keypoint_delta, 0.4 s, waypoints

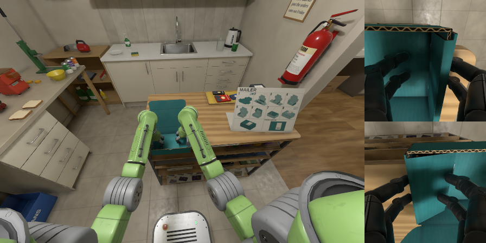R 23 630 419, -1 98 18, -100 0 -8, 53, tips 18 -30 147, 18 39 147, -18 28 147, -18 -30 147. L -174 674 407, -3 100 4, -100 -3 -8, 51, tips 18 33 146, 18 -33 146, -18 -33 147, -18 33 147. Base. Head -6 48. Camera 1553, 0 74 67, 100 0 0

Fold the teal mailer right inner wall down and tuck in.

R501520510447502479552502488t500531488i500459486m500460482r500543481 L504513498478497500514501503t500499500i500482503m500500500r500499499 B500500500 E499500
